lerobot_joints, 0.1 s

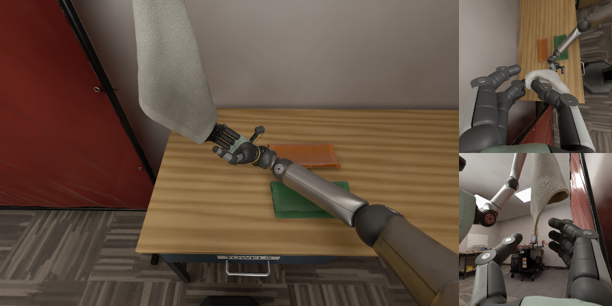R joints 42 21 -64 68 3 83 161, 518 42 1050, -28 72 64, 93 36 0, 44, tips 0 -32 145, 23 30 147, 0 30 147, -23 30 147. L joints 160 25 -122 63 -75 72 133, 526 132 1502, 27 -60 -76, -92 8 -39, 0, tips 0 1 141, 23 -33 147, 0 -14 148, -23 -24 147. Torso joints 720. Base. Head 0 49. Camera 133 0 1444, 66 0 -75, 0 -100 0
{"right_j1.pos": 41.9, "right_j2.pos": 21.3, "right_j3.pos": -64.3, "right_j4.pos": 68.4, "right_j5.pos": 3.2, "right_j6.pos": 83.0, "right_j7.pos": 160.6, "right_grip.pos": 35, "right_thumb_x.pos": 0.0, "right_thumb_y.pos": -31.7, "right_thumb_z.pos": 145.0, "right_index_x.pos": 23.0, "right_index_y.pos": 29.8, "right_index_z.pos": 146.8, "right_middle_x.pos": 0.0, "right_middle_y.pos": 30.2, "right_middle_z.pos": 146.7, "right_ring_x.pos": -23.0, "right_ring_y.pos": 30.3, "right_ring_z.pos": 147.0, "left_j1.pos": 160.2, "left_j2.pos": 25.4, "left_j3.pos": -121.6, "left_j4.pos": 63.2, "left_j5.pos": -74.6, "left_j6.pos": 72.4, "left_j7.pos": 132.6, "left_grip.pos": 0, "left_thumb_x.pos": 0.0, "left_thumb_y.pos": 1.1, "left_thumb_z.pos": 140.8, "left_index_x.pos": 23.0, "left_index_y.pos": -32.6, "left_index_z.pos": 147.0, "left_middle_x.pos": 0.0, "left_middle_y.pos": -14.1, "left_middle_z.pos": 148.2, "left_ring_x.pos": -23.0, "left_ring_y.pos": -24.4, "left_ring_z.pos": 146.6, "t1.pos": 720.4, "forward.pos": 0.0, "left.pos": 0.0, "turn_left.pos": 0.0, "pan.pos": 0.1, "tilt.pos": 48.7}

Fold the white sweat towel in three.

{"right_j1.pos": 41.6, "right_j2.pos": 21.0, "right_j3.pos": -63.8, "right_j4.pos": 68.3, "right_j5.pos": 3.1, "right_j6.pos": 83.0, "right_j7.pos": 160.8, "right_grip.pos": 35, "right_thumb_x.pos": 0.0, "right_thumb_y.pos": -31.7, "right_thumb_z.pos": 145.1, "right_index_x.pos": 23.0, "right_index_y.pos": 30.2, "right_index_z.pos": 146.9, "right_middle_x.pos": 0.0, "right_middle_y.pos": 30.5, "right_middle_z.pos": 146.8, "right_ring_x.pos": -23.0, "right_ring_y.pos": 30.0, "right_ring_z.pos": 147.1, "left_j1.pos": 160.3, "left_j2.pos": 25.0, "left_j3.pos": -122.3, "left_j4.pos": 62.7, "left_j5.pos": -74.5, "left_j6.pos": 73.1, "left_j7.pos": 132.3, "left_grip.pos": 0, "left_thumb_x.pos": 0.0, "left_thumb_y.pos": -9.4, "left_thumb_z.pos": 134.9, "left_index_x.pos": 23.0, "left_index_y.pos": -32.9, "left_index_z.pos": 147.0, "left_middle_x.pos": 0.0, "left_middle_y.pos": 3.0, "left_middle_z.pos": 141.4, "left_ring_x.pos": -23.0, "left_ring_y.pos": -24.5, "left_ring_z.pos": 146.5, "t1.pos": 720.5, "forward.pos": 0.0, "left.pos": 0.0, "turn_left.pos": 0.0, "pan.pos": 0.1, "tilt.pos": 48.8}
